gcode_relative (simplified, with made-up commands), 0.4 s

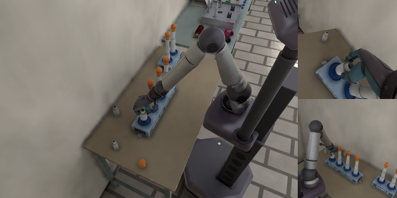R 456 287 901, 1 -1 -100, 84 55 0, 34, tips 15 20 124, 24 69 125, 6 70 125, -10 43 56, -22 42 51. Base. Camera -74 784 1884, 44 -47 -77, -77 -64 -6

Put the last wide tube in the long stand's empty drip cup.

G91 G1 X-0.5 Y-0.2 Z-9.5 A0.0 B0.0 C0.0 S19.1
